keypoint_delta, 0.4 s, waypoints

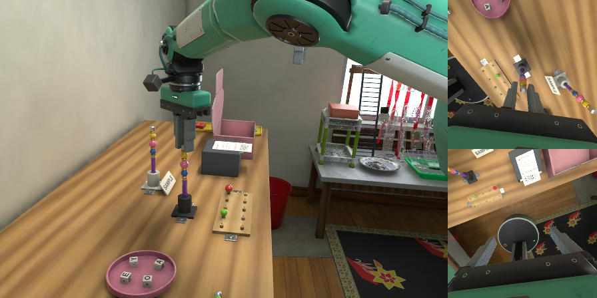R 191 63 892, 0 100 0, 28 0 96, 110. L -74 246 722, 1 100 0, -70 0 71, 20. Base. Camera 414, 2 33 94, 100 -5 0

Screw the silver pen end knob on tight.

R500500500 L501500500508500470492500529 B500500500
